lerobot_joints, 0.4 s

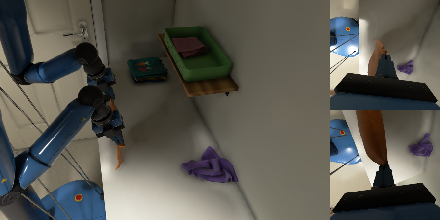R joints -35 -16 133 -10 -102 121, 343 -81 1045, 31 0 -95, 95 0 31, 4. L joints -30 -15 139 -13 -110 -67, 343 119 1083, 31 7 -95, 95 -2 31, 3. Torso joints 842. Base. Camera 304 -658 1759, 24 68 -70, 96 -27 7
{"right_j1.pos": -34.9, "right_j2.pos": -15.9, "right_j3.pos": 132.8, "right_j4.pos": -10.4, "right_j5.pos": -101.7, "right_j6.pos": 121.3, "right_grip.pos": 4, "left_j1.pos": -29.9, "left_j2.pos": -15.1, "left_j3.pos": 139.4, "left_j4.pos": -13.2, "left_j5.pos": -110.1, "left_j6.pos": -66.7, "left_grip.pos": 3, "t1.pos": 841.7, "forward.pos": 0.0, "left.pos": 0.0, "turn_left.pos": 0.0}

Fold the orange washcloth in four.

{"right_j1.pos": -34.3, "right_j2.pos": -17.9, "right_j3.pos": 128.8, "right_j4.pos": -7.2, "right_j5.pos": -100.5, "right_j6.pos": 122.4, "right_grip.pos": 0, "left_j1.pos": -33.5, "left_j2.pos": -14.1, "left_j3.pos": 135.0, "left_j4.pos": -14.4, "left_j5.pos": -113.9, "left_j6.pos": -63.4, "left_grip.pos": 0, "t1.pos": 841.7, "forward.pos": 0.0, "left.pos": -0.1, "turn_left.pos": 0.0}
